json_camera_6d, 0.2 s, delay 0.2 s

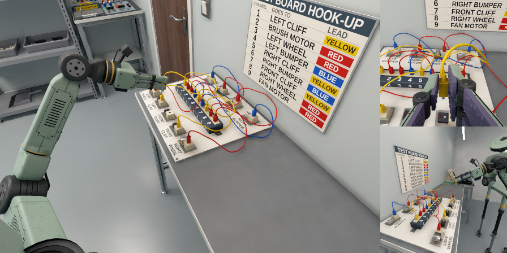R -97 -144 724, 82 4 57, 45 57 -69, 12. Base. Camera 593, -4 -75 -66
{"arm": {"position": [-0.097, -0.144, 0.724], "rotation": [0.355, -0.823, -0.442, 0.453, 0.566, -0.689], "gripper": 0.012}, "base": [0.000, 0.000, 0.000]}

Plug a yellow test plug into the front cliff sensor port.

{"arm": {"position": [-0.136, -0.117, 0.815], "rotation": [0.180, -0.802, -0.569, 0.405, 0.588, -0.700], "gripper": 0.000}, "base": [0.000, 0.000, 0.000]}
